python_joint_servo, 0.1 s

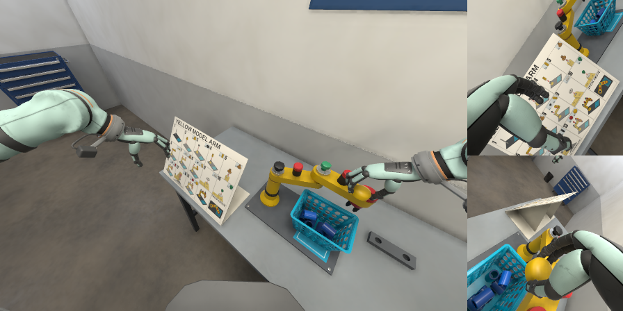R joints 45 118 -48 128 148 -47 -33, 343 -318 289, 0 1 -100, 54 84 1, 32, tips 13 17 104, 21 60 105, 5 62 105. L joints 55 86 -38 117 123 -72 9, 431 247 307, 0 1 -100, -57 82 0, 64, tips 13 -1 104, 20 -78 106, 5 -78 106. Torso joints 300. Base. Head 2 40. Camera 114 2 632, 72 2 -70, 3 -100 0
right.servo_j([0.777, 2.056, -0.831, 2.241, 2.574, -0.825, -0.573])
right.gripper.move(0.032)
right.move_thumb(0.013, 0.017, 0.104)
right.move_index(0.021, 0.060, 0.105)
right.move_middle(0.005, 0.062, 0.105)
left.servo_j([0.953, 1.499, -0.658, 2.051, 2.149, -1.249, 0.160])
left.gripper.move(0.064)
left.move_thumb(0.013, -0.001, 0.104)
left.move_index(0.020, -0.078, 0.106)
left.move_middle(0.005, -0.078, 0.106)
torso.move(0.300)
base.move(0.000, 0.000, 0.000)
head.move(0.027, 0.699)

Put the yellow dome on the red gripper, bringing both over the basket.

right.servo_j([0.772, 2.091, -0.853, 2.146, 2.623, -0.833, -0.570])
right.gripper.move(0.017)
right.move_thumb(0.015, 0.042, 0.097)
right.move_index(0.019, 0.048, 0.102)
right.move_middle(0.005, 0.049, 0.101)
left.servo_j([0.954, 1.497, -0.659, 2.050, 2.148, -1.250, 0.162])
left.gripper.move(0.065)
left.move_thumb(0.013, 0.000, 0.105)
left.move_middle(0.005, -0.078, 0.105)
